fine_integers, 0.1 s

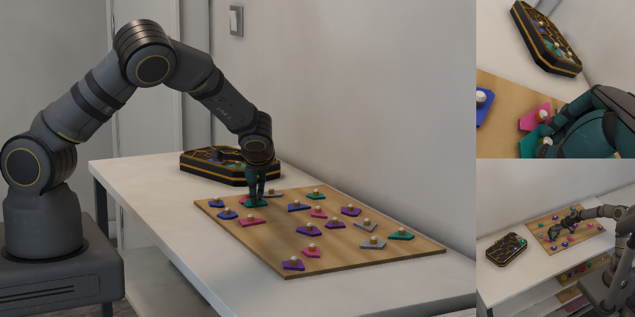R 517 136 29, 2 16 -99, 56 81 15, 8, tips 12 26 105, 18 47 106, 4 47 106. Base. Camera -122 -1334 513, 37 90 -24, 92 -38 -1
51687,13606,2939,-9147,-29651,-2530,848,1246,2594,10458,1771,4661,10607,399,4741,10555,0,0,0

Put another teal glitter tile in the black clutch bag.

51651,13605,2742,-9140,-29649,-2486,0,1349,3576,10258,1768,4320,10382,373,4362,10478,-1,11,4
